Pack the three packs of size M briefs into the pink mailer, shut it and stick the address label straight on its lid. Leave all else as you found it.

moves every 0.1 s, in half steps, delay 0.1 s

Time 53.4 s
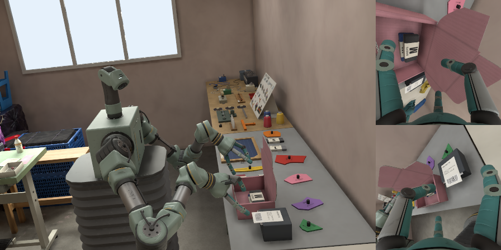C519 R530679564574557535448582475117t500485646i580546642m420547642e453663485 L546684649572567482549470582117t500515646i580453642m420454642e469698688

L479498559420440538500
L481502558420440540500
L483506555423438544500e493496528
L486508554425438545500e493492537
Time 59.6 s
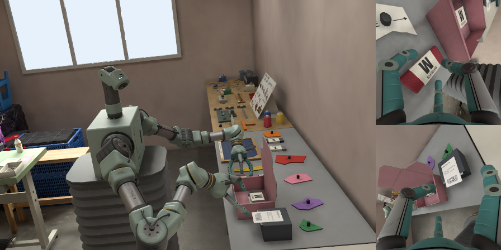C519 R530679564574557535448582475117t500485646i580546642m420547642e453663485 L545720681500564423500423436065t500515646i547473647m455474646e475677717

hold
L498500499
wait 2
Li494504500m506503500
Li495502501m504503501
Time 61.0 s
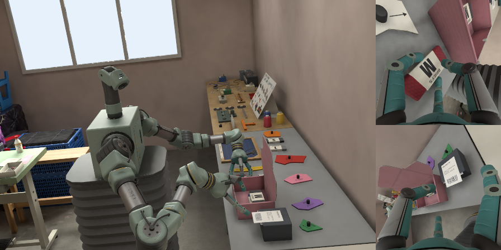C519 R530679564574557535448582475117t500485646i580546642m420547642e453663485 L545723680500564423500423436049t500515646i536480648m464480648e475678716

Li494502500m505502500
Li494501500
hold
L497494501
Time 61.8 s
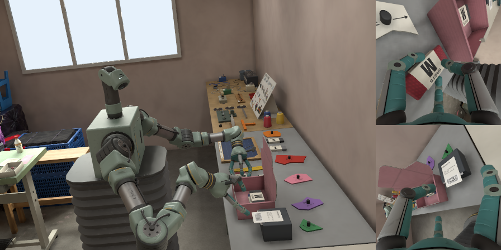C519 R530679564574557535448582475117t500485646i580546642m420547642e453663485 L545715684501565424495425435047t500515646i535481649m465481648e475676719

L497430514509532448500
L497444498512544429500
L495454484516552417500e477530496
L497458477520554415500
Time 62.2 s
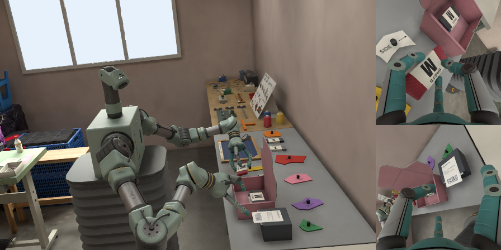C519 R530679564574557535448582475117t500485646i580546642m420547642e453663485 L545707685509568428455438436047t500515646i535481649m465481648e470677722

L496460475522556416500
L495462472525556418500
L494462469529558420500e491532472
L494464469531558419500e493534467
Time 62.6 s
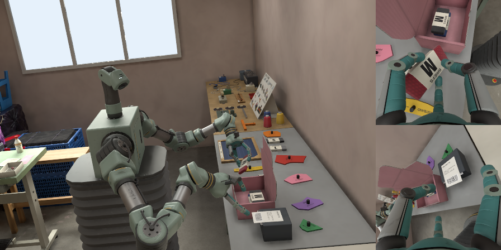C519 R530679564574557535448582475117t500485646i580546642m420547642e453663485 L545700680521572433414481453047t500515646i535481649m465481648e467683720

L495466468535560421500e498532462
L494470465536560424500e498530462
L494470462539560426500e503528458
L494472462543560428500e502528455
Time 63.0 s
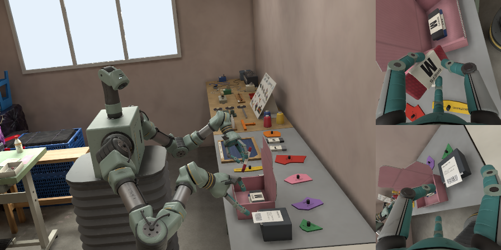C519 R530679564574557535448582475117t500485646i580546642m420547642e453663485 L545695674532573440406531488047t500515646i535481649m465481648e466689713

L495474460544560429500e503528454
L494476458548562431500e505526450
L494478458551562432500e506526448
L495480456553560433500
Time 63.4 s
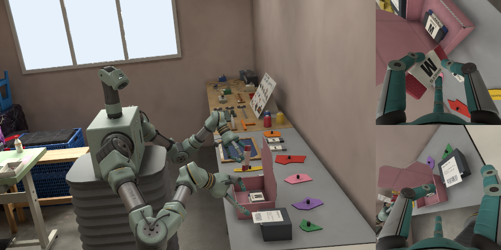C519 R530679564574557535448582475117t500485646i580546642m420547642e453663485 L544691668543573447431564534047t500515646i535481649m465481648e466694705

L495482456557560435500
L496486454559558439500
L497488452561558440500e502522444
L498492451563558444500e498522442
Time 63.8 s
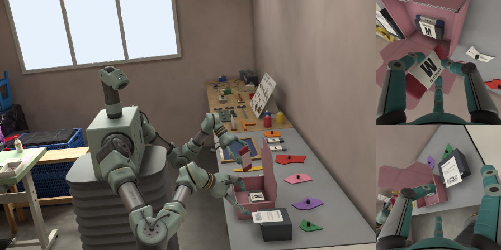C519 R530679564574557535448582475117t500485646i580546642m420547642e453663485 L544689660553572456476563574047t500515646i535481649m465481648e466697697

L499496452567556446500e498520446
L501498453570556448500e496516459
L501502453571554450500e495512468
L503502454574552454500e497506480
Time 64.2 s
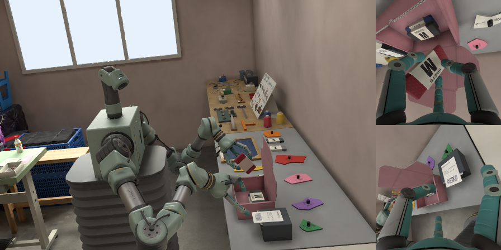C519 R530679564574557535448582475117t500485646i580546642m420547642e453663485 L545689651563570466521527594047t500515646i535481649m465481648e466701689

L503506454574552457500e500502491
L506508453577550460500
L507510454580550462500
L509510455581548465500
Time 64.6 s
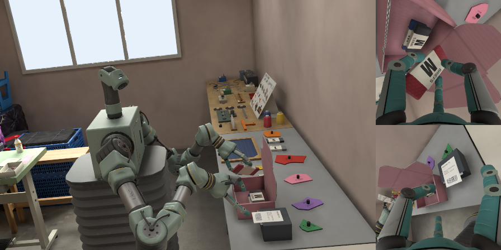C519 R530679564574557535448582475117t500485646i580546642m420547642e453663485 L547691642572566479551469580047t500515646i535481649m465481648e466700688

L509512455584548469500
L509512455584546473500
L509512455586546477500
L511512456585544479500e541468493
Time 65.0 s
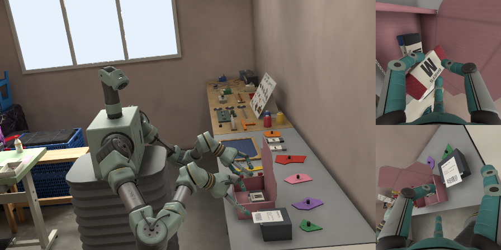C519 R530679564574557535448582475117t500485646i580546642m420547642e453663485 L549693635578562490560432543047t500515646i535481649m465481648e472696690

L510510462573538484500e538470489
L505506471557528488500
L503502483536518493500
L499500493
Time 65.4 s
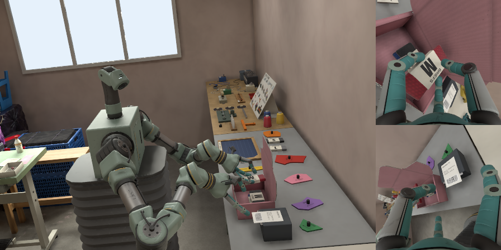C519 R530679564574557535448582476117t500485646i580546642m420547642e453663485 L551695629582558498558418502047t500515646i535481649m465481648e477691688

L498498499505504498500
hold
L497496501500500500500
hold
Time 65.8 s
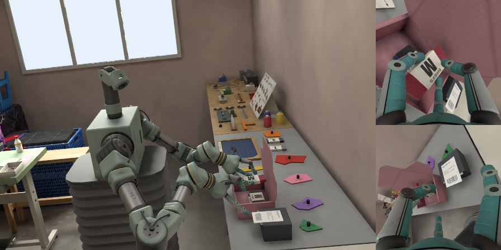C519 R530679564574557535448582475117t500485646i580546642m420547642e453663485 L551695629582557498557418499047t500515646i535481649m465481648e478691688

hold
L501520503
L504546505
L508572507
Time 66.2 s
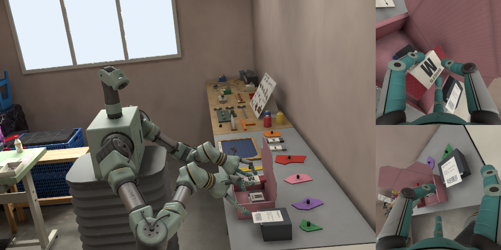C519 R530679564574557535448582476117t500485646i580546642m420547642e453663485 L551698629582557498557418499047t500515646i535481649m465481648e477691689

L509580505
L507574504
L505560503
L502538501
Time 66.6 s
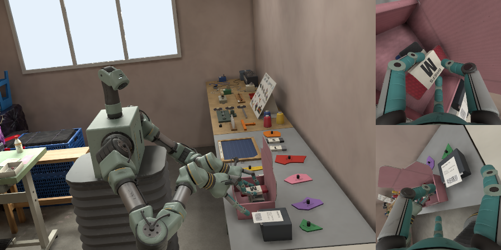C519 R530679564574557535448582475117t500485646i580546642m420547642e453663485 L553711629582557499557418499047t500515646i535481649m465481648e475693692

hold
hold
hold
hold
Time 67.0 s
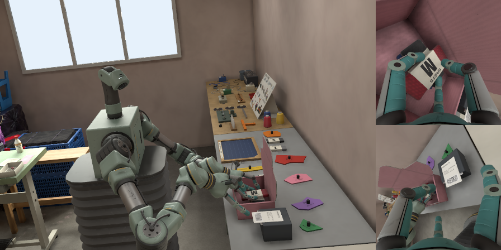C519 R530679564574557535448582475117t500485646i580546642m420547642e453663485 L553714629582557498557418499047t500515646i535481649m465481648e474693692

hold
L498496503
hold
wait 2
Li507496500m493496500
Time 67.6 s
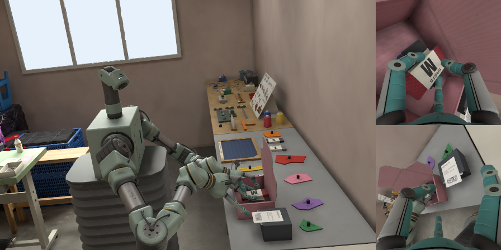C519 R530679564574557535448582475117t500485646i580546642m420547642e453663485 L553714629582557498557418499047t500515646i535481649m465481648e474693692

Li507496501m493496501
Li507496500m493496500
Li506497500m494496500
Li503498499m497498499
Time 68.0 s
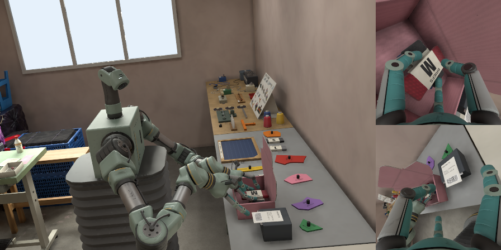C519 R530679564574557535448582475117t500485646i580546642m420547642e453663485 L553714629582557498557418499057t500515646i541477649m458477649e474693692

Li502498498m497498498
Li502498498m498498498
hold
hold
L496480503
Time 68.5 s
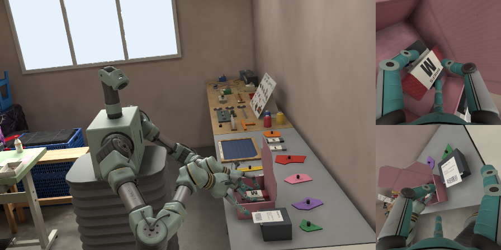C519 R530679564574557535448582475117t500485646i580546642m420547642e453663485 L553714629582557498557418499064t500515646i545474647m455474647e474693692

L495462502
L492438502
L488428500
L488428500
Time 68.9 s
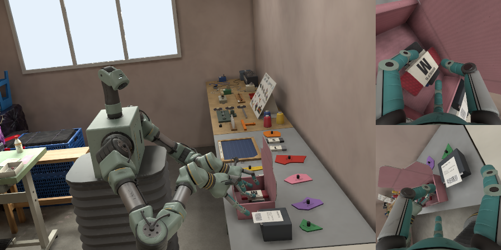C519 R530679564574557535448582475117t500485646i580546642m420547642e453663485 L552706630582558498557418499064t500515646i545474647m454474647e476692691

L490438501
L495460502
L496480503
hold
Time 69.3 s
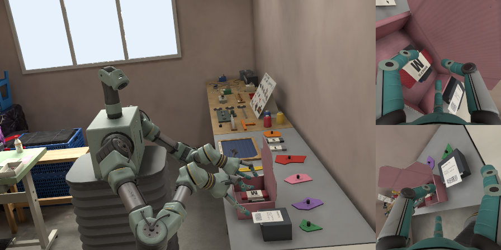C519 R530679564574557535448582475117t500485646i580546642m420547642e453663485 L551698629582558498557418499064t500515646i545474647m454474647e477691690

hold
hold
R512496507510502508500t500487500i484491505m517490505 L484490521489502503500t500513500i493504500m507504500
R528496511521504516500i481489505m520488505 L471482543479504509500i490506500m511506500
R548494517535506528500 L458472575465506517500i490506500
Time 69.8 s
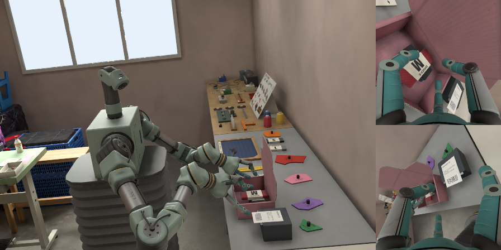C519 R532679565572559537445581480104t500476646i568539646m432539646e454663486 L549697632581559495559419502063t500524647i541477647m459476647e476691694

R561492522542508535500i488493500m511493500 L454468596458508522500i489506500m510506500
R568492526546508541500i490494500m510494500 L455464610454508529500i489506500m510506500
R570492526545510546500i490494500m510494500 L460464617453508531500i489506500m510506500
R569492525544510548500i489494500m511494500 L476464622454508534500t500496499i496502499m504502499e441430639
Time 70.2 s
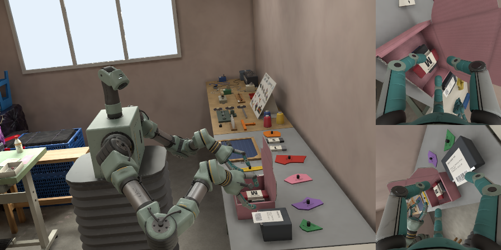C519 R543679569560563550426567503085t500472646i554531646m446531647e463662490 L542692649570567475571433519047t500528647i528484647m471483647e468684717

R570492523543512549500i489494500m511494500 L491464623455506535500t500488496i487507494m513507495e442426621
R571492524541512550500i489494500m511494500 L514464618457506536500t500499500i497502499m502501500e457426593
R571492524537512553500i489494500m511494500 L537460610457508536500t500494498i488507496m511507497e484430562
R571492524534512553500i489494500m511494500 L564460595459510537500t500507503i504498503m497499503e522442526
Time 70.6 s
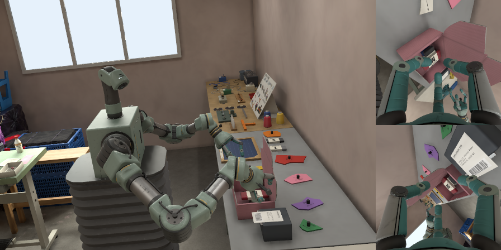C519 R556678574543565562410538522066t500472646i542524647m458524647e475660498 L543686669554571454584456531031t500522645i520488644m478487645e459672735

R568494522532510554500i490494500m510494500 L581460577460510535500t500506501e558452491
R554494519525510546500i490494500m510494500 L590464552464510535500m495497502
R541494513517508535500i490494500m510494500 L593466531468510533500t500503500
R526494507511506522500t500503499i497498499m503498499 L586472514474510531500
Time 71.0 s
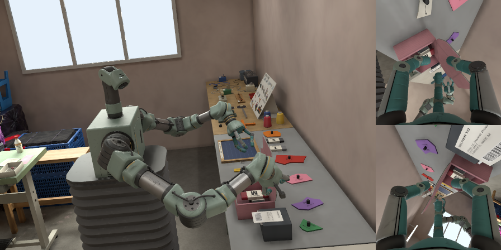C519 R566677578528565571405507531048t500472646i530517647m470517647e486656508 L558681680535568435593483532039t500528646i524486647m476486647e471663732

R512496502507502513500t500512496i487493495m513493495 L576476503478508527500
R504496500t500500501i498499500m502499500 L556484499485504519500
Rt500507497i488493496m512493496 L531490497491502511500
Rt500493502i502501502m498501502 L513494498497500505500
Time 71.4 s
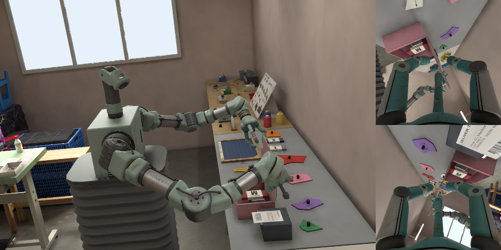C519 R568677578525564572405500532033t500477645i523513645m477513645e488655511 L569677680524564427596498529040t500528646i524486647m476486647e485655722

Ri502501502
hold
Rt500497501
hold
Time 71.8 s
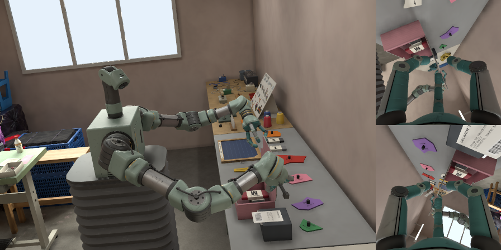C519 R568677578525564572405500532039t500472647i524514647m476514646e488655511 L570677680523564427596499529040t500528646i524486647m476486647e486654721

Rm500500501
hold
hold
L495498497
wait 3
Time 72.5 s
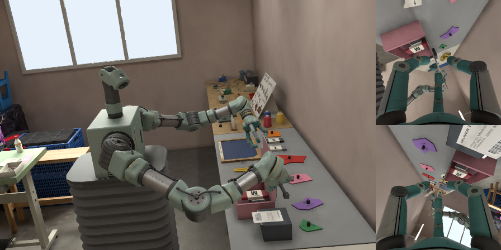C519 R568677578525564572405500532039t500472647i524514647m476514647e488655511 L569677680523564427596499530040t500528646i524486647m476486647e486654721

R496508516t500504500i496498500m504498500 L497506485t500497500i496502500m504502500
R495518529502502501500t500512500i490494500m510494500 L497516469t500489500i490506500m510506500
R494528543t500503499i495497498m505497498 L496524454501502503500t500489500m510506500
R495530545t500502500i498499500m503498500 L495528451t500499500i497502499m503502499
R495530545t500501500i499499500m501499500 L495528451t500495498i492504496m508504496
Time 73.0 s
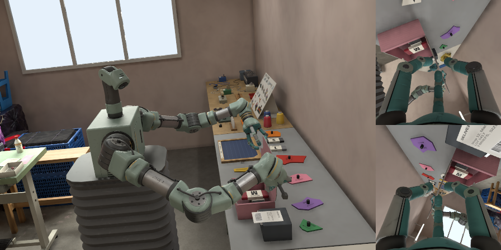C519 R568681583525564573406500533025t500479646i518510646m483510646e489658514 L569681675522564427596500529021t500519646i516491647m484491647e487657718

R497524542t500506499i494497499m506497499 L495526456t500499500i498501500m502500500
R498516529t500502500i498499500m503499500 L496516470t500494498i494503498m506503498
Rt500501500i499499500m502499500 Lt500493498i492505497m508505497
Rt500504499i495497498m505497498 L496498495t500492497i490506495m510506495
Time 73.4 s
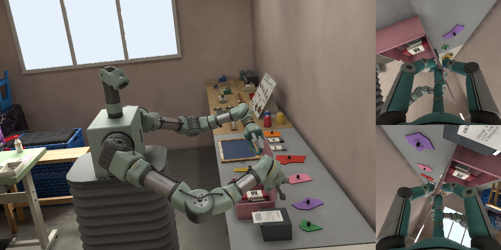C519 R568685590525564573406500533019t500482646i515509646m486509646e490660517 L569685668522564427596501529013t500516645i512493645m488493645e487661716

Rt500508497i490494495m510494495
Rt500509496i489493494m511493494 Lt500495498i495503497m506505497
Rt500507497i492495496m509494495 Li496502498
Lt500496499i497501499m503503498
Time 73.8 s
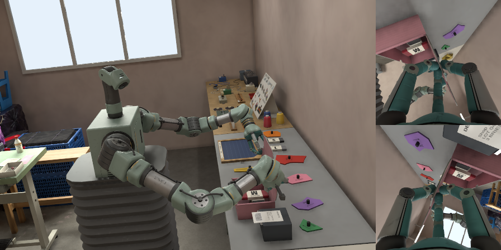C519 R568685590525564573406500533003t500487644i507503642m493506643e490660517 L569685668522564427596501529003t500513644i506497642m493495643e487661716

Lm503503498
Rt500505498 Lt500495498i496502498m505504497
R497496498500502500500t500506498i496498499 L497496498500498500500
R489496499500512500500 L489498499500488500500t500494497i494503497m506505496
R480498503499524502500m505495497 L481498496501476498500
R471498507497536501500t500506497i496498498m506495497 L470498492501462498500m506505497
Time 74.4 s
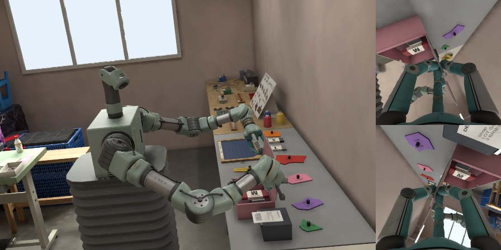C519 R567685590528564572407499537002t500488645i506503642m493506643e488661515 L569685668524564428595501532002t500512645i506497643m493495643e484663719

R465498513497546501500t500507497i495498498 L465498489500452500500
R465498517498552499500 L465498485500446500500
R469498522500556500500m505494497 L470498481502446501500t500493497
R475498525500556500500i494498497m505494497 L472496475502446501500
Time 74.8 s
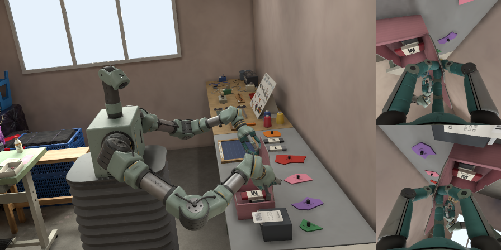C519 R562685591549566558423501564001t500487645i507502643m496505643e484662510 L563685667546566440579500561002t500513645i507498643m495495643e473668727

R477496529501556503500e509526533 L475496470501444503500
R478496531501556503500 L478496469499444502500
R480496532500556504500 L481496469501444503500
R484496532498558503500 L484496468501444503500
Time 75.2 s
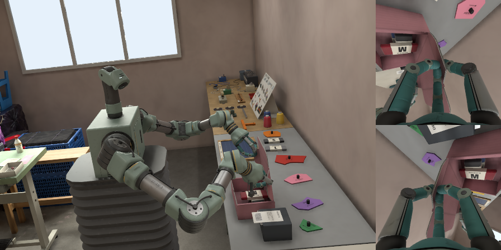C519 R559685594562567541445500584001t500487646i508501643m496504643e485667515 L560685664561567457558500582002t500514646i507499643m496495643e471670728

R488496534498558503500 L485496464501444503500
R490496538499558502500 L487498461501442503500e541530431
R489498540499558502500 L488498456501442503500e545534415
R489500544500556500500 L488502452500444500500
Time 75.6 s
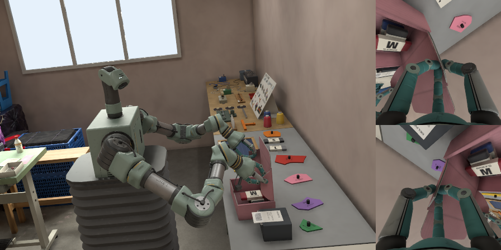C519 R558685599571568517477500597001t500487646i507501643m495503643e491670530 L558685660571568480527500596001t500513646i507499643m495496643e476675718

R485504544500552496500 L485506453500448496500
R468516533500536484500 L469516465501464482500
R451528518498518471500 L452528480500482470500
R441540508497506464500 L442542493502494464500
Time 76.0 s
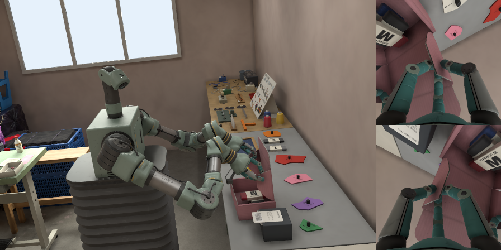C519 R555687605577564497505499600001t500487645i506503643m494502643e491677544 L555687654577563500499500600001t500513645i505497643m494497643e477683708

R438548504496500461500 L441550499501500462500
R445554499496498461500 L448556503501500462500
R450558495497498464500 L455558507502502464500
R460554489498498471500 L464556512503502470500
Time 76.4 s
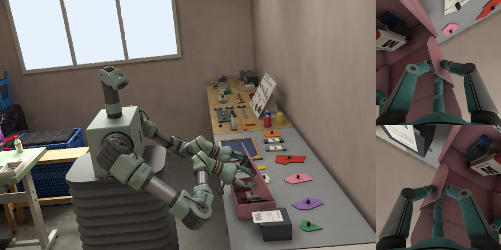C519 R545694605590544495506499600001t500487645i506504643m494502643e483685540 L546694654590544502498501600001t500512645i505497643m493497644e462691714

R468546487498498476500 L472550514502502476500
R481530489t500508496m507497496 L483534511m507504496
L492518507501500494500m507504496
Li494504497
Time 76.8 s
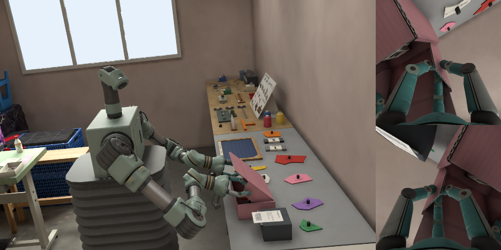C519 R541701603595531495505500600001t500488645i506503643m494503643e479688536 L541701656595531501499501600001t500511645i505496643m493496644e455693718

Rt500508497
hold
Rt500506497i495497497m505497497
Rt500502499i498499499m502499499 L501504503
Rt500499500i501500500m499500500 Lt500493497
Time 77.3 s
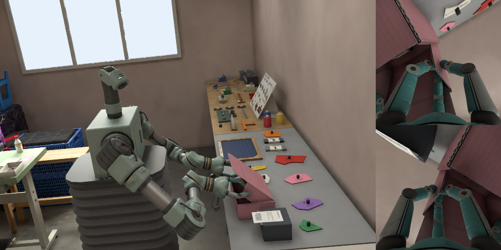C519 R541702603595531495505500600001t500488646i507504643m495503643e479688536 L541701656595531501499501600001t500511645i505496643m493496644e455693718

Rt500498500i502501500m498501500
Rt500497499i503502500m497502500
Rt500496499i504502500m496502500
Rt500492500i508505502m490506502
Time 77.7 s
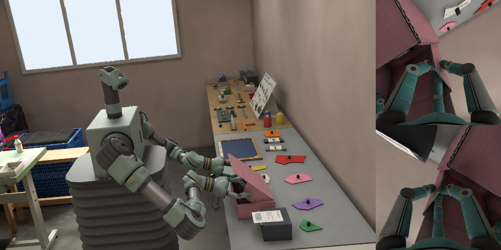C519 R541702603595532495505500600007t500484646i509505644m492504643e479688536 L541701656595531501499501600001t500511645i505496643m493496644e455693718

Rt500491500i509505502m490506502
Rt500495501i508505502m491505502
Rm495503502
R494496499
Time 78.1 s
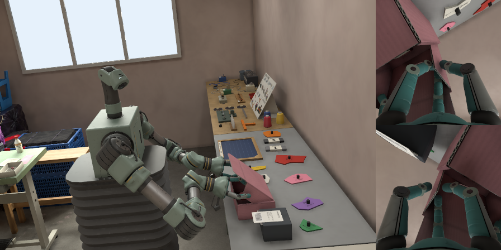C519 R541702603595532495505500600027t500476646i518510646m482510645e479688536 L541701656595531501499501600001t500511645i505496643m493496644e455693718

R478490499i501501501e496504500
R457484499e485516503
R436476496e473526503
R427472487e463532496
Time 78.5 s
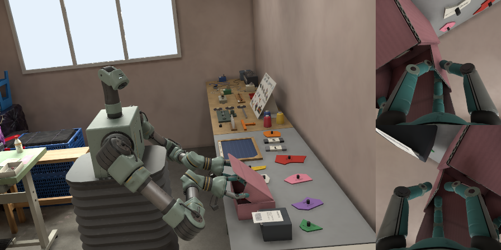C519 R536700603595532495505500600029t500477646i520511647m480511647e476691536 L541701656595531501499501600001t500511645i505496643m493496644e455693718

R438470454e465516464
R459474422e469494428
R475478413e478480417
R485482425e484476427
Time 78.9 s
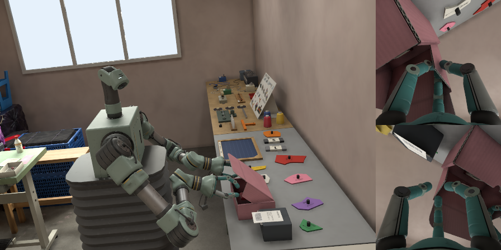C519 R527696594595532495505500600029t500477646i520511647m480511647e471692527 L541701656595531501499501600001t500511645i505496644m493496644e455693718

R490488453e490482453
R495492476e496488475 Lm508505496
R498496492
hold
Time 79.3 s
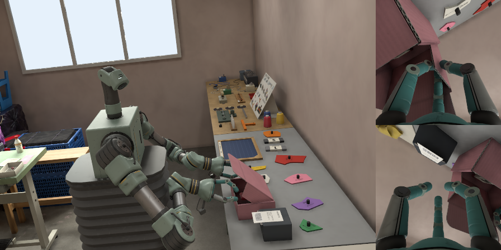C519 R525694586595532495505500600029t500477646i520511647m480511647e469689521 L541701656595531501499501600001t500511645i505496644m494496644e455693718

Li493505496
Lt500493497m508505495
hold
R502494501
R517482498505502507500
R538466494512504516500
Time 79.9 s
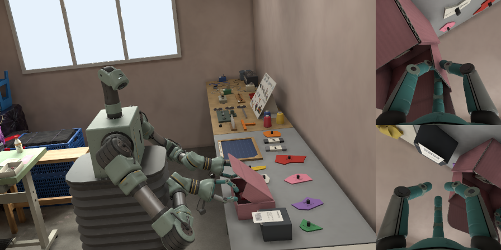C519 R527693586594534495506499600029t500477646i520511647m480511647e469689521 L541701656595531501499501600001t500511645i505496644m494496644e455693718

R562444484519504527500e540462497
R574424477524502534500e555440492
R580406480524500539500e570424498
R575396494523498540500e579414510
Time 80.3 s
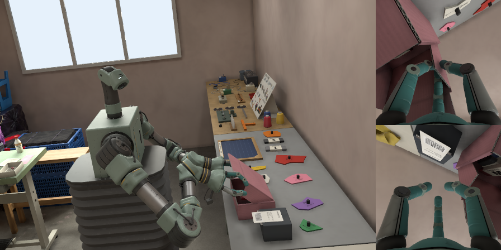C519 R538683583587550498509488599029t500477646i520511647m480511647e478681520 L541701656595531501499501600001t500511645i505496644m494496644e455693718

R561392522522496539500e590408536
R548396550520498538500e594398557
R529410583518502538500e595388576
R513426604515508534500e589368579
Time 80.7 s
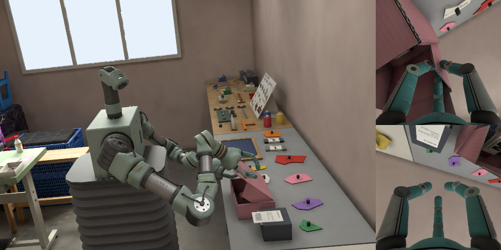C519 R548666589573568506512478597029t500477646i520511647m480511647e494663529 L541701656595531501499501600001t500511645i505496644m494496644e455693718

R496454619513514530500e575374588
R482476623511520525500e559380592
R469502622511526522500e543402600
R460520617510528519500
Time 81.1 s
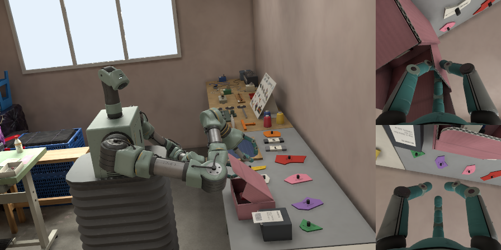C519 R546661611561579504527474593029t500477646i520511647m480511647e506641544 L541701656595531501499501600001t500511645i505496644m494496644e455693718

R454536607509524517500
R453544593508520514500
R454544562506512510500
R461536533
